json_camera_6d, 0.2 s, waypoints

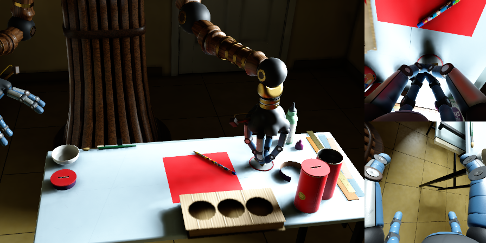R -554 0 1588, 64 71 29, -34 60 -73, 195, tips 0 -110 179, 109 0 179, 0 109 179, -109 0 179. L 251 109 1410, 0 87 49, -90 -21 38, 3, tips 0 12 179, 10 1 180, -1 -11 180, -12 -1 179. Camera 904, 3 -83 -56
{"right": {"position": [-0.554, 0.000, 1.588], "rotation": [0.694, -0.362, -0.622, -0.338, 0.600, -0.725], "gripper": 0.195, "thumb": [0.000, -0.110, 0.179], "index": [0.109, 0.000, 0.179], "middle": [0.000, 0.109, 0.179], "ring": [-0.109, 0.000, 0.179]}, "left": {"position": [0.251, 0.109, 1.410], "rotation": [-0.438, 0.443, -0.782, -0.899, -0.213, 0.383], "gripper": 0.003, "thumb": [0.000, 0.012, 0.179], "index": [0.010, 0.001, 0.180], "middle": [-0.001, -0.011, 0.180], "ring": [-0.012, -0.001, 0.179]}}

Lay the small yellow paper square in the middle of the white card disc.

{"right": {"position": [-0.555, -0.001, 1.589], "rotation": [0.694, -0.363, -0.622, -0.337, 0.599, -0.726], "gripper": 0.195, "thumb": [0.000, -0.110, 0.179], "index": [0.109, 0.000, 0.179], "middle": [0.000, 0.109, 0.179], "ring": [-0.109, 0.000, 0.179]}, "left": {"position": [0.251, 0.117, 1.415], "rotation": [-0.437, 0.443, -0.783, -0.900, -0.219, 0.378], "gripper": 0.000, "thumb": [0.000, 0.002, 0.174], "index": [-0.004, 0.000, 0.171], "middle": [0.000, 0.005, 0.171], "ring": [0.001, 0.000, 0.171]}}
